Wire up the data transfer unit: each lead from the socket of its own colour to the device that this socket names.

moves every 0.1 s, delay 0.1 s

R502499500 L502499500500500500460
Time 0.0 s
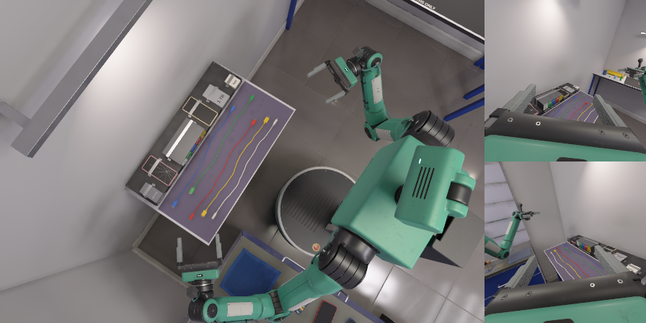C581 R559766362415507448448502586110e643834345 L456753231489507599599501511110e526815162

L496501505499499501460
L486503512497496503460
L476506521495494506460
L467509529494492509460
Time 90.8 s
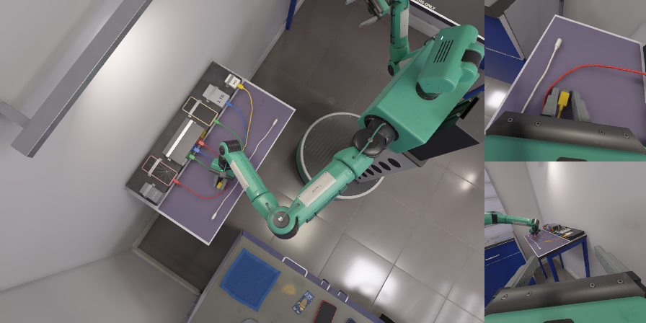C581 R606796459410507456456502590110e689864434 L464845278474572435408501538025e528772241

hold
hold
L502499500
L502501500
L501502500
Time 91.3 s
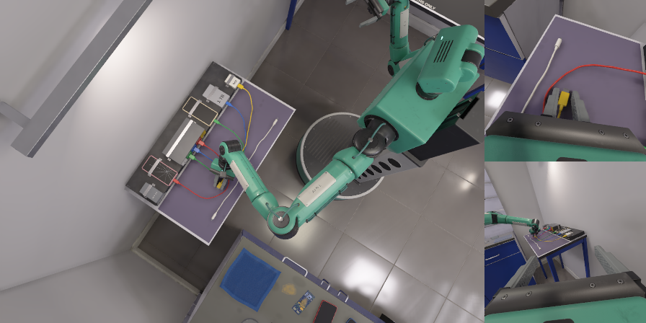C581 R606796459410507456456502590110e689864434 L464845278474572435408501538024e528772241

L501501500
hold
hold
L502498501500503500500
L503496502500506500500
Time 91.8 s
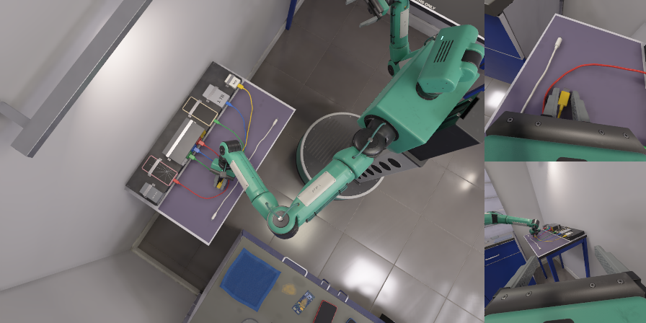C581 R606796459410507456456502590110e689864434 L464845278473572435408501539024e528772241

L503496503500508500500
L503498504500509500500
L503501502500507500500
L502502501
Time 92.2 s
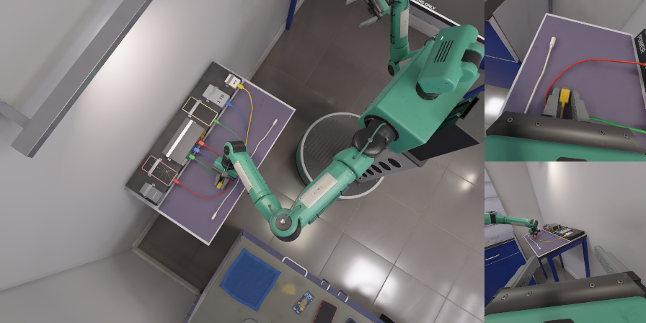C581 R606796459410507456456502590110e689864434 L465845279466572439413501550024e530771239

L501501501500501500500
hold
hold
L501500501501500500476
hold
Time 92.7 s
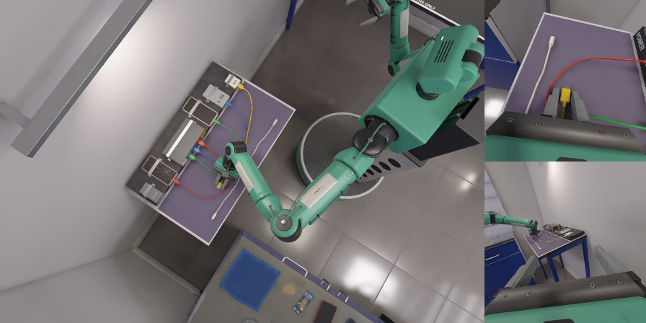C581 R606796459410507456456502590110e689864434 L465845279465571439414501551023e530771239

hold
hold
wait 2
L503490506500502500500
L504480511500505500500
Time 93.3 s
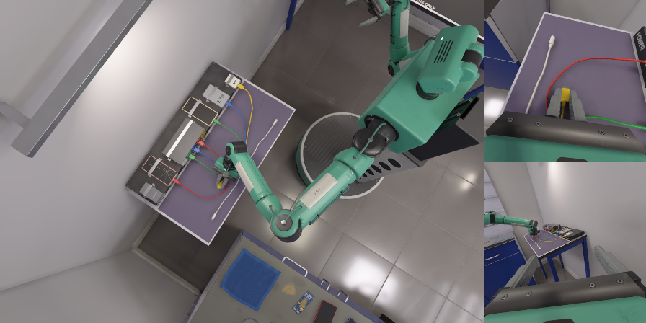C581 R606796459410507456456502590110e689864434 L465845279465572440414501551016e530771239

L503477513500510500500
L501480514500515500500
L499482513500517500500
L497483514500518501500
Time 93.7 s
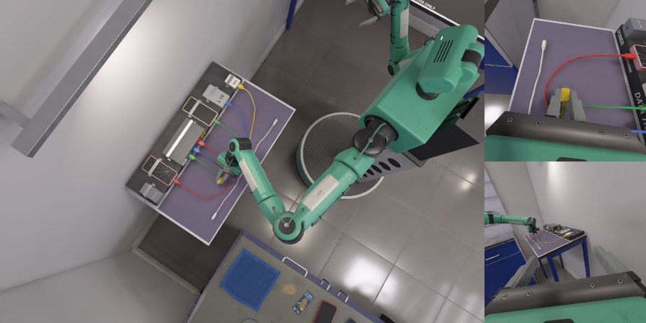C581 R606796459410507456456502590110e689864434 L466837285457572446423501563016e533770236

L497486515500518501500
L498488516500518500500
L498489517500519500500
L498492518500519500500
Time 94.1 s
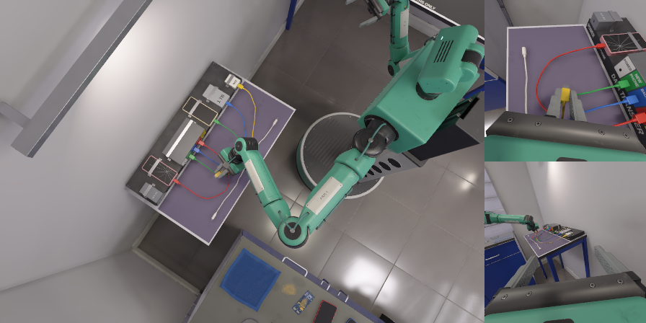C581 R606796459410507456456502590110e689864434 L464831291443572460443501582016e536769233

L497495519500518500500
L497497520500518500500
L497498521501518500500
L497498521501519501500
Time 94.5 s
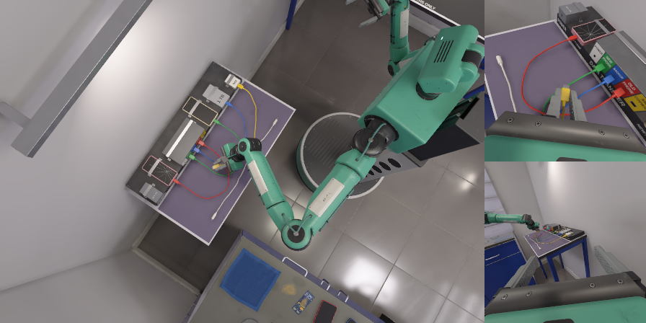C581 R606796459410507456456502590110e689864434 L462829300435572477468501595016e539768231

L498498520500518501500
L498499521500518500500
L498499522500519500500
L498499521500519500500
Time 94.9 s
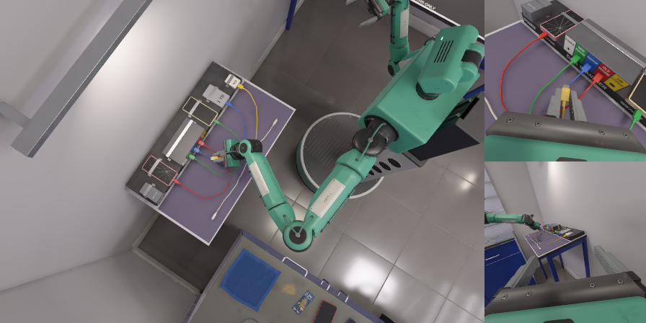C581 R606796458410507456456502590110e689864434 L460829309431572496496501600016e540768230

L499500521500518500500
L499500521501518500500
L498501521501518500500
L498502520500518500500
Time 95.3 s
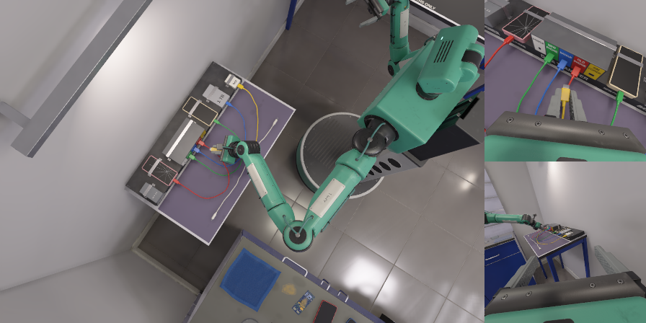C581 R606796459410507456456502590110e689864434 L459830318433572516524500597016e540768230

L498503520500517500500
L497504519500516500500
L493506516500511500500
L490507512500506500500
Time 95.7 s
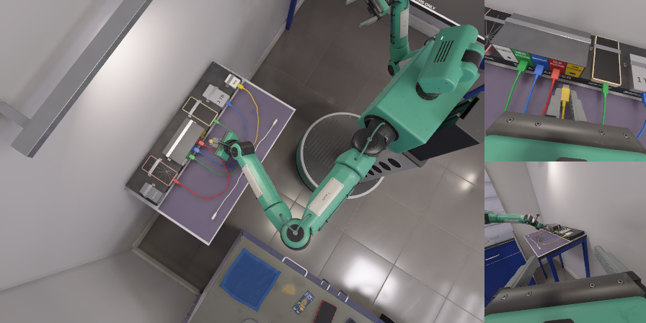C581 R606796459410507456456502590110e689864434 L457832327440572533548500587016e538768232

L494504507
hold
hold
hold
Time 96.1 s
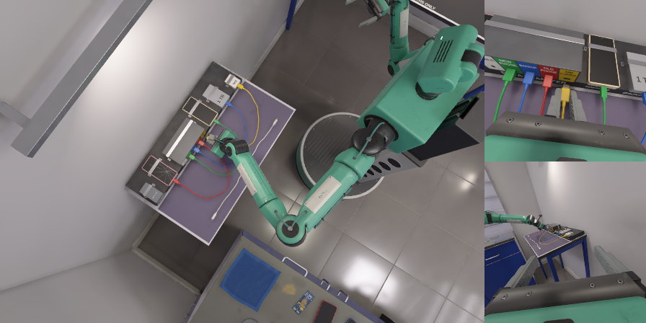C581 R606796459410507456456502590110e689864434 L454834331442573537553500585016e534769234

L501499500
L499499501
L497499502
L497499503
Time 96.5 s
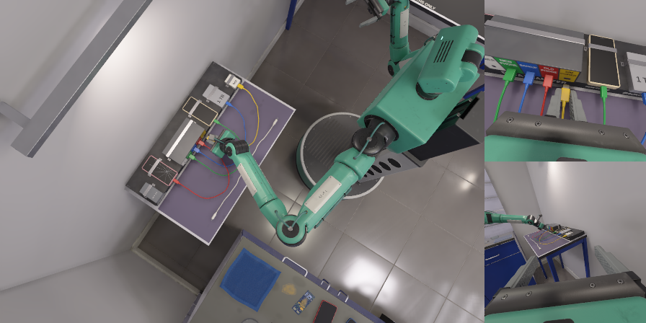C581 R606796459410507456456502590110e689864434 L454834331442573537553500585016e534769235

L497499503
L497498503
L498498503
L497498503
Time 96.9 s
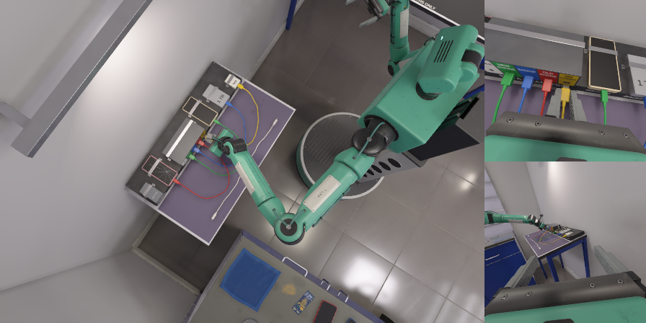C581 R606796459410507456456502590110e689864434 L452835332442573537553500585016e533770236

L496498503
L496499503501500501500
L494499504
L493499505
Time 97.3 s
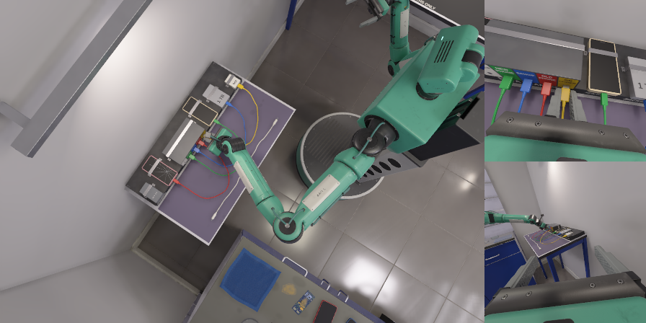C581 R607796458410507456456502590110e689864434 L451834333442573537553500585016e532770237

L492498506
L492499506
hold
hold
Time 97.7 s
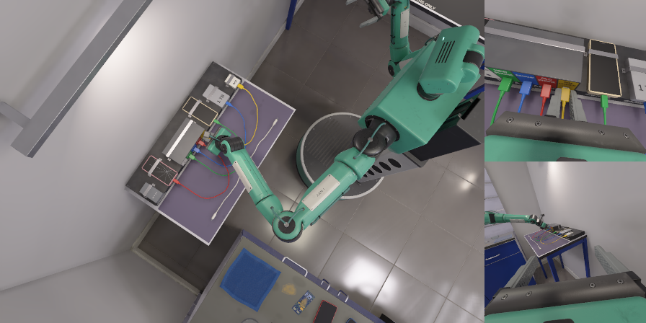C581 R607796458410507456456502590110e688864434 L449834333442573536553499585016e530771238

hold
L498498502
L500498501
L501498500
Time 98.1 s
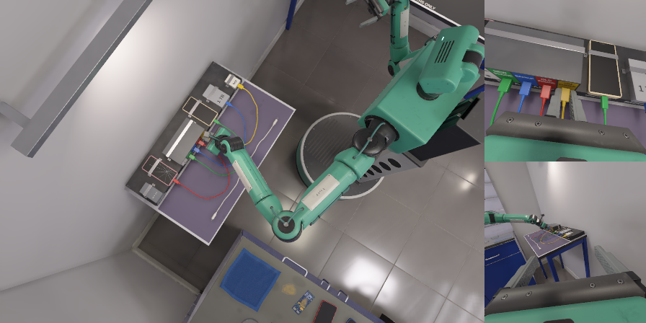C581 R606796459410507456456502590110e688864434 L449834333442573537553500585016e531771238

L502498500
L502498500
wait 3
L502498500500500500512
hold
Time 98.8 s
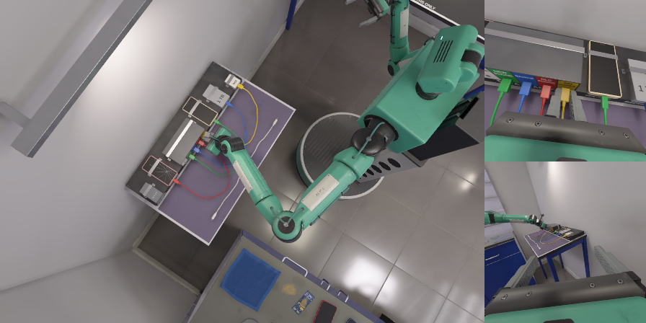C581 R606796459410507456456502590110e689864434 L449835333441572537553500585016e531770238

hold
L503496499
L507489495500499500500
L512481489500497500500
L512485480500492500500
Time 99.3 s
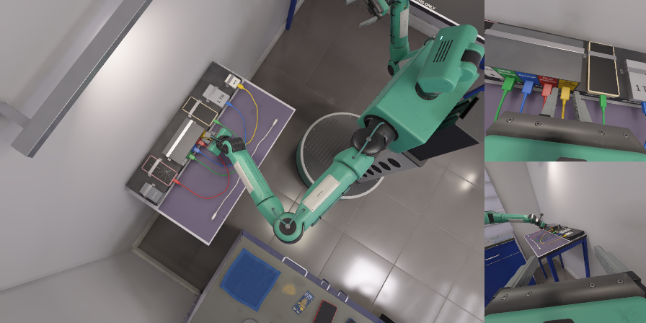C581 R606796459410507456456502590110e689864434 L451832332441572536552500586028e532770236

L509493472499486501500
Re499500500 L506499469499483501500e512501490
L504501469500481501500
L504500469500481501500
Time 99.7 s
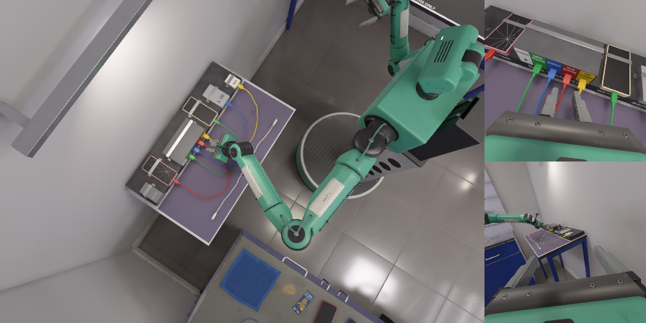C581 R606796458410507456456502590110e689864434 L454829320434571522532501595028e539768231

L506502469500482501500
L505501469500482501500
L505501469499482500500
L505502469499482500500
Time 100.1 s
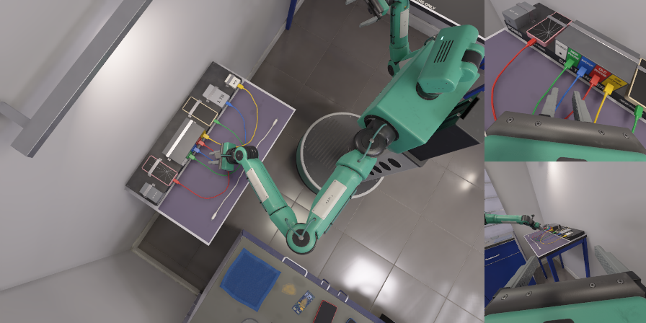C581 R606796459410507456456502590110e688864434 L456830306429570503505501600028e543768228

L505502469500481501500
L505501468500481501500
L505501469499482501500
L506501469499482501500
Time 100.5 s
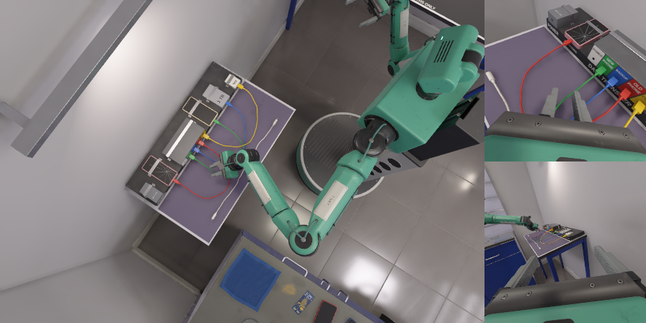C581 R606796459410507456456502590110e688864434 L458831292431570482476501597028e545768226

L506502469500482501500
L506502469500481501500
L507501469499481500500
L507501470499482500500
